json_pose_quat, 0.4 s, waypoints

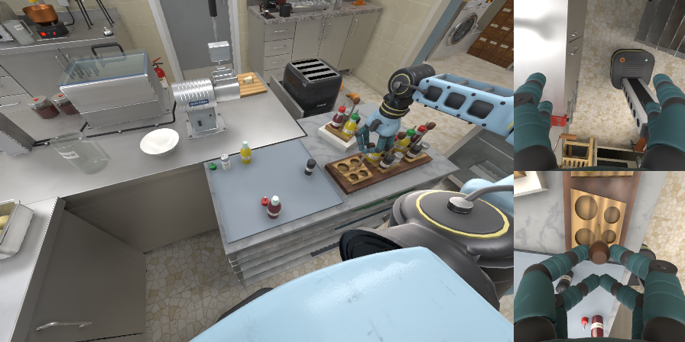R 318 -573 171, 0 0 -100, -100 2 0, 18, tips 19 -17 130, 19 17 130, -19 7 126, -19 -6 126. L 357 359 356, 0 0 -100, 0 -100 0, 112, tips 19 66 131, 19 -66 131, -19 -66 131, -19 66 131. Base. Head -30 52. Camera 117 -38 613, 53 -31 -79, -50 -87 0
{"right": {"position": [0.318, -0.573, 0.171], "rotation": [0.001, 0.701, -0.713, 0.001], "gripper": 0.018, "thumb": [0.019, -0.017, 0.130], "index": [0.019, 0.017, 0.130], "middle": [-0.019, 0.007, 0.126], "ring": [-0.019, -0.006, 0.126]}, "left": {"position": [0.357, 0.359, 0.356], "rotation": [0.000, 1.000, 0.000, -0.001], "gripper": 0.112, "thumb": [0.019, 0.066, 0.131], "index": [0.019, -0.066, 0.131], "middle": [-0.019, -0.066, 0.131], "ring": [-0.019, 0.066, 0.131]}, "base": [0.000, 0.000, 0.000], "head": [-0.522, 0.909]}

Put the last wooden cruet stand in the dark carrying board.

{"right": {"position": [0.321, -0.569, 0.195], "rotation": [0.000, 0.687, -0.726, 0.000], "gripper": 0.075, "thumb": [0.019, -0.048, 0.130], "index": [0.019, 0.045, 0.131], "middle": [-0.019, 0.041, 0.131], "ring": [-0.019, -0.041, 0.131]}, "head": [-0.521, 0.908]}
